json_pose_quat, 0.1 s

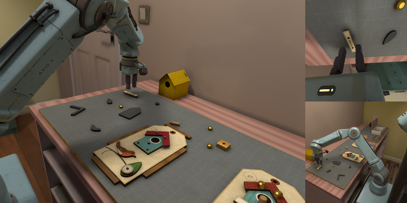R 597 139 64, -1 0 -100, -99 -14 1, 26. Base. Camera 132 -457 332, 65 64 -40, 72 -69 7
{"arm": {"position": [0.597, 0.139, 0.064], "rotation": [0.003, 0.753, -0.658, -0.004], "gripper": 0.026}, "base": [0.000, 0.000, 0.000]}

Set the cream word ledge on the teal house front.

{"arm": {"position": [0.602, 0.145, 0.050], "rotation": [0.002, 0.765, -0.644, 0.000]}}
